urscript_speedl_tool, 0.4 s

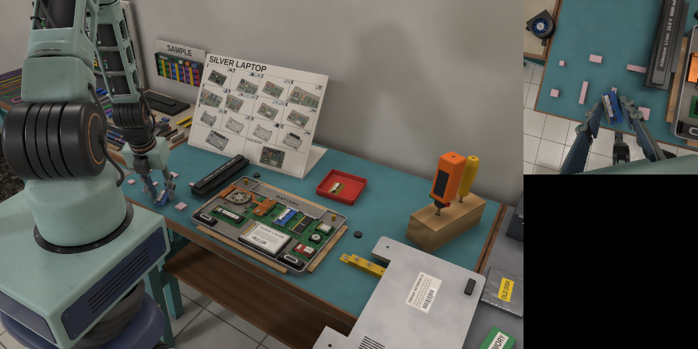R -283 680 921, 4 97 26, 99 0 -15, 41. Base. Camera 709, -1 56 83, 100 2 0

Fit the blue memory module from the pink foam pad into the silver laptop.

speedl(in_tool([0.000, 0.000, 0.000, 0.00, 0.00, 0.00]), a=5)
rq_move(206)
set_base([0.000, 0.000, 0.000])
